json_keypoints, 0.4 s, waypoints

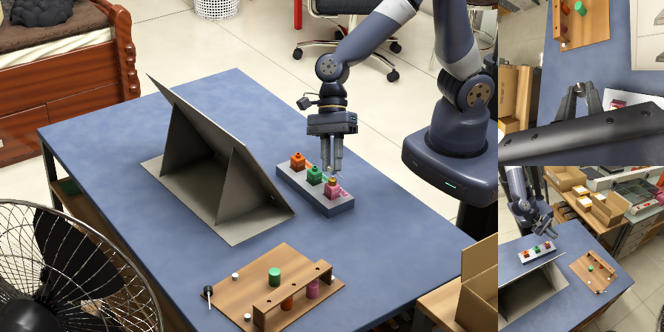R 494 -18 155, 41 49 -77, 31 -87 -39, 19. Base. Camera 1508 997 1150, -50 -65 -57, -79 61 -1
{"arm": {"points": [445.7, -76.6, 247.9, 488.3, -0.8, 162.9, 500.4, -34.4, 147.9]}, "base": [0.0, 0.0, 0.000]}

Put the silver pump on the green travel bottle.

{"arm": {"points": [391.2, -150.5, 224.0, 458.8, -73.9, 160.3, 470.0, -89.9, 156.0]}, "base": [0.0, -0.1, 0.000]}
